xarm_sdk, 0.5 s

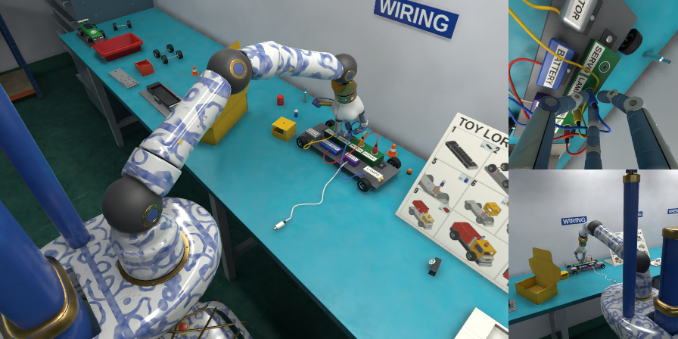R 745 28 80, 31 1 -95, 95 0 31, 15, tips 0 -16 146, 14 8 147, -13 8 147. Base. Camera -21 -530 790, 42 59 -69, 79 -61 -5
arm.set_servo_cartesian([745.3, 28.1, 80.1, 162.1, -0.5, 90.2])
arm.set_gripper_position(92)
arm.move_thumb(0.0, -16.2, 146.3)
arm.move_index(13.7, 7.8, 146.5)
arm.move_middle(-12.8, 7.8, 146.8)
base.move(0.0, 0.0, 0.0)

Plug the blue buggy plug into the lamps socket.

arm.set_servo_cartesian([745.3, 28.1, 80.0, 162.1, -0.4, 90.3])
arm.set_gripper_position(0)
arm.move_thumb(0.0, -0.4, 139.9)
arm.move_index(-5.5, -3.5, 136.2)
arm.move_middle(5.5, -3.0, 136.4)
base.move(-0.2, 0.1, 0.0)
